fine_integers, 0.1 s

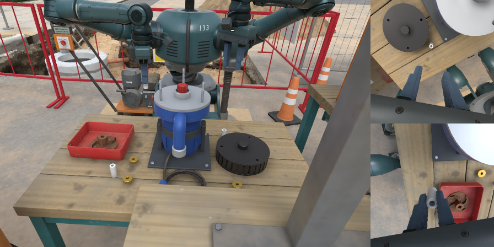R 326 -143 946, 0 0 -100, 98 18 0, 16. L 356 150 1020, 0 -1 -100, -69 -72 1, 35. Base. Camera 1110 24 1260, -85 -2 -53, -4 100 3
32599,-14297,94627,20058,24178,-41,1570,35637,15039,102016,29096,-11668,48,3465,0,0,0

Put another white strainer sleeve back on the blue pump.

33265,-12053,99227,21297,23097,-41,0,35411,15426,97516,30159,-8564,59,3465,-10,-2,1
